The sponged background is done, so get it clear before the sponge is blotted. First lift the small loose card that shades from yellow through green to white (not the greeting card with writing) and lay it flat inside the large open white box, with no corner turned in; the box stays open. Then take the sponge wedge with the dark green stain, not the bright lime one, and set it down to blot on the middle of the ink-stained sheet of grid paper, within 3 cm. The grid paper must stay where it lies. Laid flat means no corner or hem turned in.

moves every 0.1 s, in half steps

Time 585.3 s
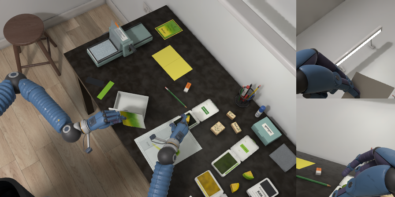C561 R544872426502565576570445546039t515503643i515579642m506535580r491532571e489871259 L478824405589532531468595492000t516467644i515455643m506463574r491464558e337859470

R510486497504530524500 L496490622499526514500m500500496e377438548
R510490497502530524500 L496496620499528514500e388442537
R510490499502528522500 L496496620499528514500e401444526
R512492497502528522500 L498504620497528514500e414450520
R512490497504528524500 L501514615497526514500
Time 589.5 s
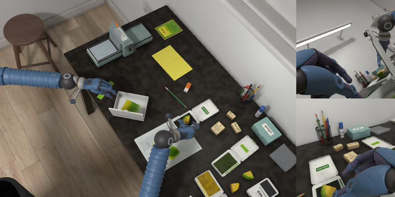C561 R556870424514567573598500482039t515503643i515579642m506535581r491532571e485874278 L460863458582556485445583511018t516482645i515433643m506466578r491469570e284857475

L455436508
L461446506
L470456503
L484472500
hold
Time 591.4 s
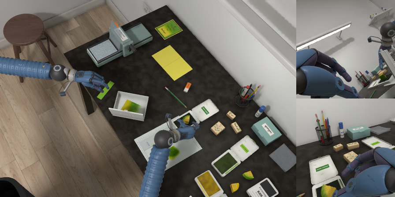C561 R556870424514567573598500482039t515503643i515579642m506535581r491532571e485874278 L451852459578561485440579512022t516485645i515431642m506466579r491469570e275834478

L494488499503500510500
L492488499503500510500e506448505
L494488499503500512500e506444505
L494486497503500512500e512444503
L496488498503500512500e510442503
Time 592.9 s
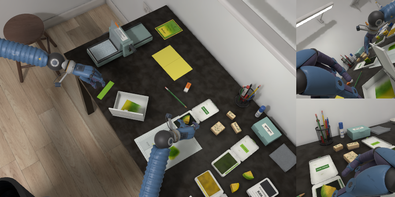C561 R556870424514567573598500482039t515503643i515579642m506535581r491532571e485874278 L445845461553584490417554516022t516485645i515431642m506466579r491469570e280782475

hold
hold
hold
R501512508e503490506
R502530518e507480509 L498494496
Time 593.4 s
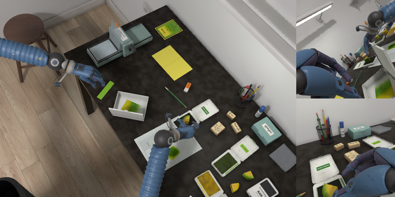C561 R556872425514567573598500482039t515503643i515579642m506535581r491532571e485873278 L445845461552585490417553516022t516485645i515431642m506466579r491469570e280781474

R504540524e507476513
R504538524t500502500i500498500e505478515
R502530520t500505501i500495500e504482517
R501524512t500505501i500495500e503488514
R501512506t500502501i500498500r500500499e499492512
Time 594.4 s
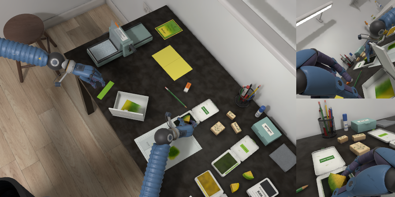C561 R557882431514567573598500482028t515509645i515570642m506535579r492532569e487867280 L445846461552585490417553516022t516485645i515431642m506466579r491469570e280781474

Rt499506500i500496500
Rt499508500i500494500r500500502
Rt499511500i500490500
Rt499511500i500495500
Rt499505500i500494500
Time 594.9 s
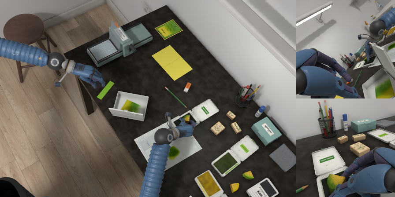C561 R557882431514567573598500482016t516518644i515564643m506535580r491532570e487867280 L445845461552585490417553516022t516485645i515431642m506466579r491469570e280781474

Rt499505500
Rt499502500i500496499m501499500
R498492498t499506500i500494498m501499497r500500497
R500474498m500500496r500500496
R500456498m500500496
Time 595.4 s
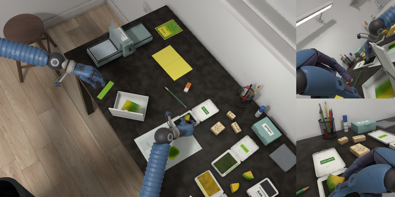C561 R557880431514567573598500482013t516520644i515561642m506536579r491532568e487867280 L445846461552585490417553516022t516485645i515431642m506466579r491469570e280781474

R498444496t499505500m500500496r500501497
R498446496
R500462498i501495499m500499496r500501498
R500484498t499504500
hold
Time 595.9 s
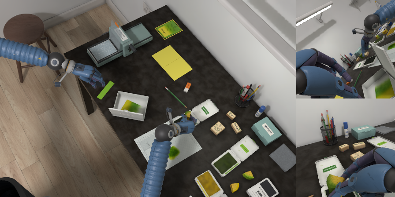C561 R557870431514567573598500482011t516522644i515559642m506536575r491533564e489862281 L445846461552585490417553516022t516485645i515431642m506466579r491469570e280781474

Rt499505500m501499497
hold
R491496487
R477498470i500495498
R463498450r500500499
R452498437
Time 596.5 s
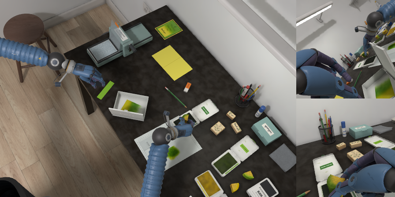C561 R553871426514567573598500481010t516523644i515559642m507536575r491533564e490864274 L445846461552585490417553516022t516485645i515431642m506466579r491469570e280781474

R445498428i500496499
R439502422e497532425
R439506422
R443514428
R452524439
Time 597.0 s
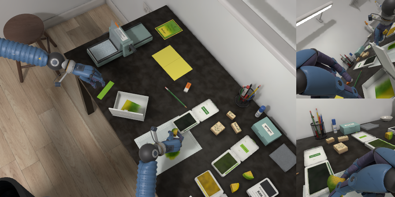C561 R539872408514566573598499481010t516523644i515559642m507536575r491533563e490871254 L445845461552585490417553516022t516485645i515431642m506466579r491469570e280781475

R462538454
R477546470
R487544485r500500501
R495536493
R498528496m500499499
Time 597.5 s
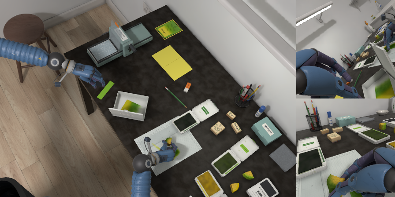C561 R532884400514566573598500482010t516523644i515559642m507536575r491533564e487876245 L445846461552585490417553516022t516485645i515431642m506466579r491469570e280781475

R500518496
hold
hold
hold
Rt499501500i501499499r500500501
R498496498t499492500i500508500m500499501r500499503
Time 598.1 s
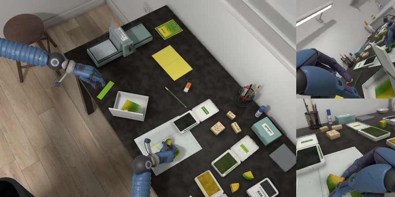C561 R533886399514567573598500482010t516522644i515559642m506536575r491533564e487877245 L445845461552585490417553516022t516485645i515431642m506466579r491469570e280781475

R498494496t499482499i500519500m500499504r500499505
R499490494t499481498i500520500m500499505r500499505
R497480488t499486498i500514500m500500503
R496468480i500505500m501500502
R495452469
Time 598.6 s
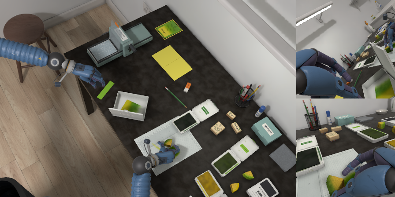C561 R532884398514567573598500482041t516502643i515582642m506534580r491532570e487876243 L445846461552585490417553516022t516485645i515431642m506466579r491469570e280781475

R494438463t499499500m500500501
R490424455
R491416451
R489416451
R490422455
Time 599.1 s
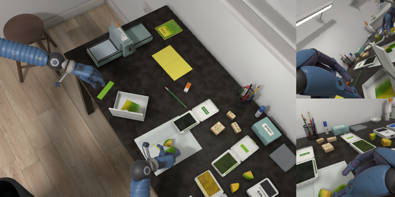C561 R530865386514566573598500481042t515501643i515582642m506534580r491532570e490868234 L445845461552585490417553516022t516485645i515431642m506466579r491469570e280781475

R492428461
R493438465
R493448469
R497458474
R497474486
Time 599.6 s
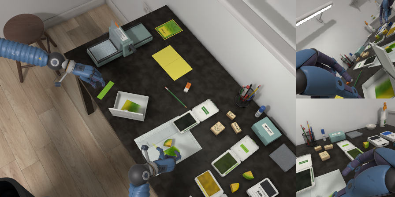C561 R529850378514566573598500481042t515501643i515582642m506534580r491532570e492861228 L445845461552585490417553516022t516485645i515431642m506466579r491469570e280781475

hold
hold
hold
hold
hold
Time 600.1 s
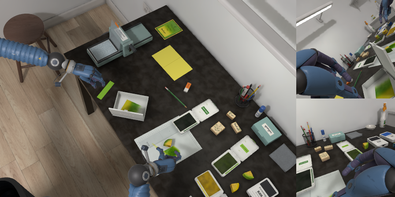C561 R528849377514567573598500482042t515501643i515582642m506534580r491532570e492860228 L445846461552585490417553516022t516485645i515431642m506466579r491469570e280781475

hold
hold
hold
hold
hold
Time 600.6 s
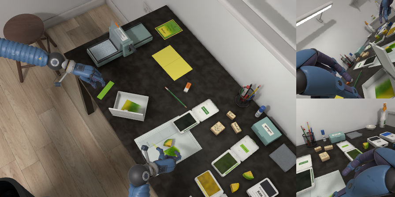C561 R528849377514567573598500482042t515501643i515582642m506534580r491532570e492860228 L445845461552585490417553516022t516485645i515431642m506466579r491469570e280781475

done
